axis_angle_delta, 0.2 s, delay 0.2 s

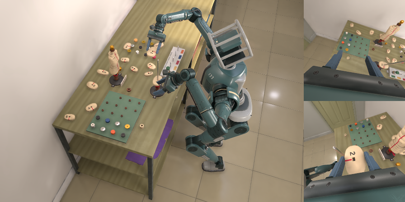R 491 -136 314, 24 69 -68, 94 -34 0, 58. L 433 257 398, 72 -13 -68, -17 -99 0, 70. Base. Camera 383 1298 1585, 5 -62 -78, -100 -8 0

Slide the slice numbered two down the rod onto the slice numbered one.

right position: -3.3 6.4 3.2; rotation: -0.04 0.01 1.00 4.1; gripper: 4.9
left position: 0.0 0.0 0.0
base: 0.0 0.0 0.0
